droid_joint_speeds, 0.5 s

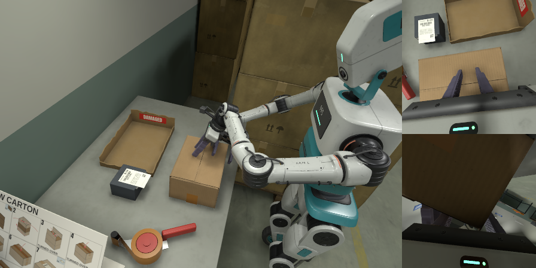R joints 34 34 -55 80 140 -53 -118, 462 10 136, 3 100 -9, -95 0 -31, 71. L joints 78 14 -83 84 55 -84 -109, 578 23 151, 41 0 -91, 1 -100 0, 40. Torso joints 399. Base. Camera 449 847 911, 11 -77 -62, -97 -22 10

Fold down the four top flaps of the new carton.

[0.41, 0.11, -0.31, 0.10, -0.01, 0.07, 0.91, 0.76, 0.00, 0.00, 0.00, 0.00, 0.00, 0.00, 0.00, 0.68, 0.000, 0.000, 0.000, 0.000]
